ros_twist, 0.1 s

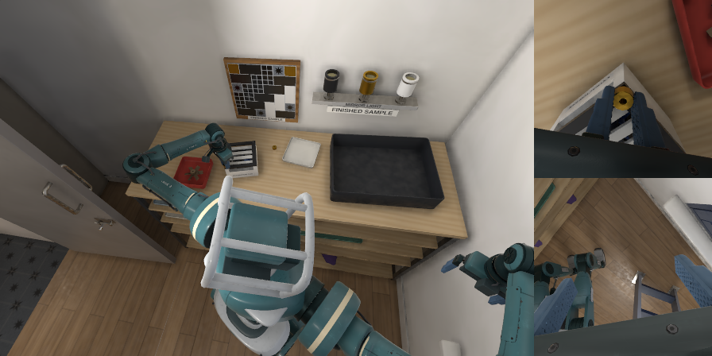R 361 -441 283, 0 0 -100, 0 -100 0, 110. L 287 484 107, 0 0 -100, 11 99 1, 20. Base. Camera -67 -175 1055, 37 41 -84, 66 -75 -7

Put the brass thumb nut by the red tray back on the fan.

right_twist: {linear: {x: 0.000, y: 0.000, z: 0.000}, angular: {x: 0.00, y: 0.00, z: 0.00}}
right_gripper: {position: 0.110}
left_twist: {linear: {x: 0.000, y: -0.001, z: 0.000}, angular: {x: 0.05, y: -0.02, z: -2.18}}
left_gripper: {position: 0.000}
cmd_vel: {linear: {x: 0.000, y: 0.000}, angular: {z: 0.00}}
